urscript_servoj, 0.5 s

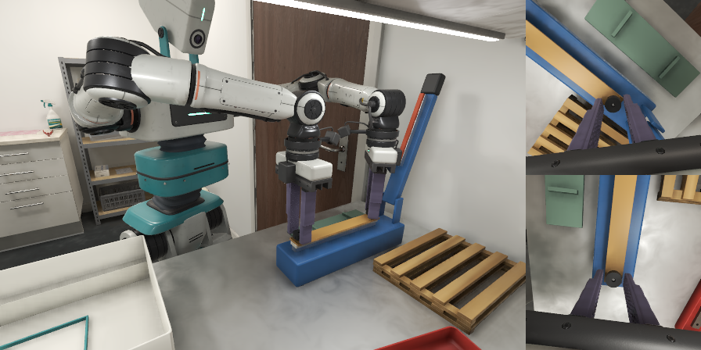R joints 105 16 -110 79 -73 78 -6, 516 -71 105, 0 0 -100, 90 -44 0, 36. L joints 101 12 -112 51 -70 82 -121, 608 134 105, 0 0 -100, -41 91 0, 36. Torso joints 373. Base. Camera 759 -511 398, -58 75 -31, 79 61 -1
servoj([1.8286, 0.2865, -1.9116, 1.3768, -1.2738, 1.3683, -0.1009]) # right
rq_move(183) # right
servoj([1.7567, 0.2159, -1.9463, 0.8849, -1.2164, 1.4343, -2.1079]) # left
rq_move(184) # left
set_torso([0.373])
set_base([0.000, 0.000, 0.0000])

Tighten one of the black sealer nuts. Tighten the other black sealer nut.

servoj([1.7668, 0.3087, -1.8156, 1.3833, -1.3551, 1.4243, -1.1950]) # right
servoj([1.7950, 0.2051, -2.0401, 0.8944, -1.1285, 1.3877, -1.0136]) # left
